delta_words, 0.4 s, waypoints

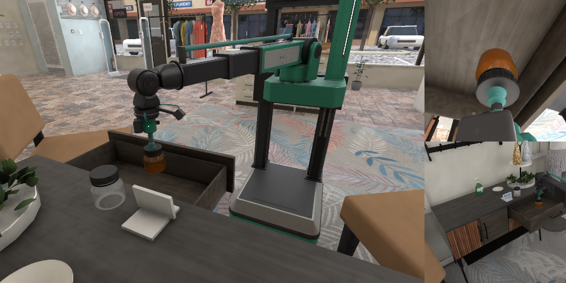R -183 307 618, 0 100 0, -17 0 98, 0. Camera 1094, 0 42 91, 100 1 0

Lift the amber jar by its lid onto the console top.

R left 29 up 76 near 32
